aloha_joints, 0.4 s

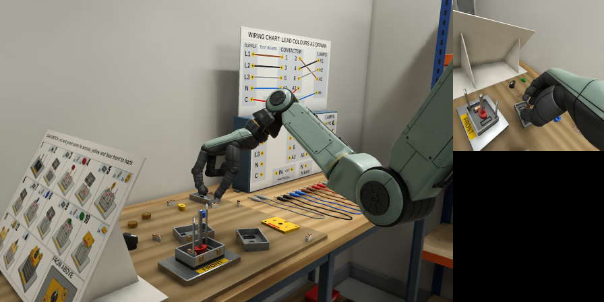R joints -6 24 94 41 -92 -26, 623 220 144, -17 29 -94, 66 74 11, 20, tips 20 38 148, 31 76 150, 8 77 150, -13 49 77. Torso joints 707. Base. Camera -166 519 399, 90 -38 -19, -39 -92 2
[-0.097, 0.411, 1.648, 0.708, -1.602, -0.452, 0.17, 0.020, 0.038, 0.148, 0.031, 0.076, 0.150, 0.008, 0.077, 0.150, -0.013, 0.049, 0.077, 0.707, 0.000, 0.000, 0.000]

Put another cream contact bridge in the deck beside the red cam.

[-0.212, 0.239, 2.014, 0.569, -1.622, -0.151, 0.15, 0.020, 0.039, 0.148, 0.031, 0.076, 0.150, 0.008, 0.075, 0.150, -0.013, 0.049, 0.077, 0.707, 0.000, 0.000, 0.000]
